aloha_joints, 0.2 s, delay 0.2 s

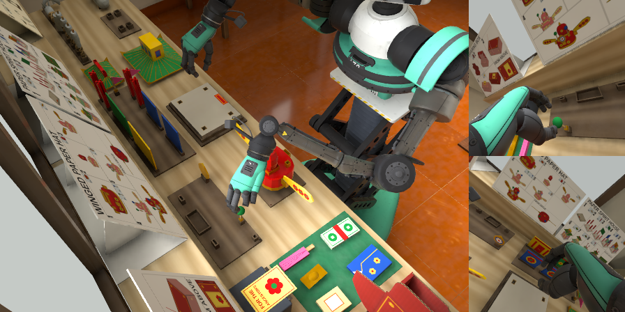R joints 97 76 -70 123 -108 78 -134, 492 -268 264, 6 0 -100, 100 1 6, 22, tips 15 28 125, 24 65 125, 6 65 125, -10 40 66, -21 39 60. L joints 62 20 -55 93 9 -97 70, 613 92 113, 16 7 -98, -89 -42 -17, 36, tips 15 -21 125, 24 -72 126, 7 -72 126, -10 -40 66, -21 -39 59. Torso joints 236. Base. Camera 921 594 1057, -32 -53 -79, -82 57 -5
[1.079, 0.345, -0.958, 1.621, 0.150, -1.693, 1.227, 0.37, 0.015, -0.021, 0.125, 0.024, -0.072, 0.126, 0.007, -0.072, 0.126, -0.010, -0.040, 0.066, -0.021, -0.039, 0.059, 1.694, 1.328, -1.221, 2.140, -1.893, 1.364, -2.338, 0.23, 0.015, 0.028, 0.125, 0.024, 0.065, 0.125, 0.006, 0.065, 0.125, -0.010, 0.040, 0.066, -0.021, 0.039, 0.060, 0.236, 0.000, 0.000, 0.000]

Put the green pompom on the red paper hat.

[1.036, 0.346, -0.976, 1.597, 0.119, -1.641, 1.252, 0.37, 0.015, -0.021, 0.125, 0.024, -0.072, 0.126, 0.007, -0.072, 0.126, -0.010, -0.040, 0.066, -0.021, -0.039, 0.060, 1.694, 1.328, -1.221, 2.140, -1.892, 1.364, -2.338, 0.24, 0.015, 0.029, 0.125, 0.024, 0.065, 0.125, 0.006, 0.065, 0.125, -0.010, 0.040, 0.065, -0.021, 0.039, 0.060, 0.236, 0.000, 0.000, 0.000]
